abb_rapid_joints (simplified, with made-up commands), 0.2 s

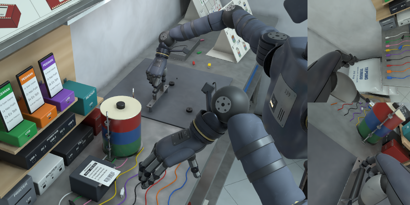R joints 90 85 -119 70 143 -62 -99, 415 -558 83, 0 0 -100, 50 87 0, 61, tips 15 -6 124, 15 97 125, 7 43 66, -10 40 58, -21 40 53. L joints 75 61 -42 123 71 -102 50, 475 270 374, 0 0 -100, -100 0 0, 96, tips 15 12 123, 21 -106 124, 4 -106 125, -13 -107 122, -28 -104 102. Torso joints 786. Base. Camera 575 861 973, -8 -82 -56, -100 9 2
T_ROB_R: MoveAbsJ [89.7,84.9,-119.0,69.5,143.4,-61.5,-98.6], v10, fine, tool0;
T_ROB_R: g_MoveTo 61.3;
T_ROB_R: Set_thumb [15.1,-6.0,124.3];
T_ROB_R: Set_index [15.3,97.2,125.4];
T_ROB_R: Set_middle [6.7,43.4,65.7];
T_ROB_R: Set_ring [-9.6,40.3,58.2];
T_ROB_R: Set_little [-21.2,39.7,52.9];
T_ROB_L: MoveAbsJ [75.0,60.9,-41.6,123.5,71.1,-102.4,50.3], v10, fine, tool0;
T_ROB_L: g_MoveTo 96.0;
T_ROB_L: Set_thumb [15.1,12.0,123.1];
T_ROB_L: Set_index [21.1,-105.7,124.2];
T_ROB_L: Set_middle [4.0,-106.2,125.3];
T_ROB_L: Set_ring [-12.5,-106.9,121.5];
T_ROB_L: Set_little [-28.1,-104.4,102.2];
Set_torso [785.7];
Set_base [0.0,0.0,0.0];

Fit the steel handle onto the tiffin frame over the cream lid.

T_ROB_R: MoveAbsJ [91.3,86.1,-117.6,70.8,140.9,-63.1,-96.3], v80, fine, tool0;
T_ROB_R: g_MoveTo 46.7;
T_ROB_R: Set_thumb [15.2,14.1,126.8];
T_ROB_R: Set_index [15.8,79.0,127.1];
T_ROB_R: Set_middle [6.7,43.4,64.2];
T_ROB_R: Set_ring [-9.7,41.2,56.6];
T_ROB_R: Set_little [-20.8,40.0,52.0];
T_ROB_L: MoveAbsJ [74.9,61.0,-41.5,123.6,71.1,-102.4,50.3], v10, fine, tool0;
